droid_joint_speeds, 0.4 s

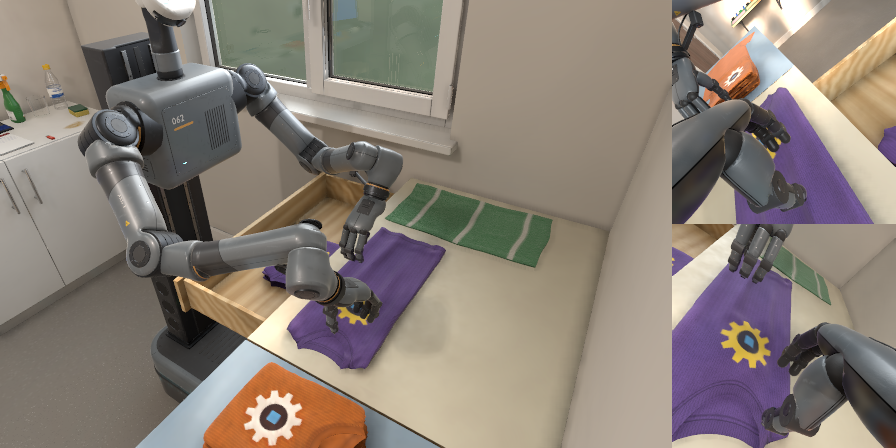R joints 44 27 -17 75 67 -85 -49, 659 -155 223, 0 1 -100, 28 96 1, 54, tips 17 12 123, 27 82 124, 6 82 125, -16 82 121. L joints 33 21 -20 98 64 -94 -46, 552 64 224, 0 0 -100, 0 100 0, 53, tips 17 -12 123, 27 -82 124, 6 -82 124, -16 -82 121. Torso joints 603. Base. Camera 997 -703 911, -45 69 -57, 84 54 -2

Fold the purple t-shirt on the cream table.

[0.05, -0.03, -0.03, -0.05, 0.00, 0.00, -0.02, 0.44, 0.000, 0.000, 0.000, 0.000, 0.000, 0.000, 0.000, 0.000, 0.000, 0.000, 0.000, 0.000, 0.02, -0.02, -0.02, -0.02, 0.00, 0.01, -0.01, 0.44, 0.000, 0.000, 0.000, 0.000, 0.000, 0.000, 0.000, 0.000, 0.000, 0.000, 0.000, 0.000, 0.000, 0.000, 0.000, 0.042]
